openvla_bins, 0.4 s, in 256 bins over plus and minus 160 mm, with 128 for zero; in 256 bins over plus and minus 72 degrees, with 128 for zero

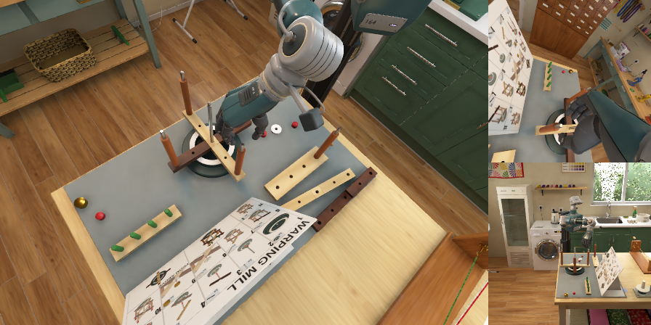R -1 -56 514, 2 40 92, -99 15 -5, 36, tips 15 22 125, 21 72 126, 4 72 126, -13 73 122, -28 75 109. Base. Camera 726, 9 -41 -91

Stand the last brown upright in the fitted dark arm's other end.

162 98 85 127 131 135 95 128 128 128 128 128 128 128 128 128 128 128 128 128 128 128 128 128 128
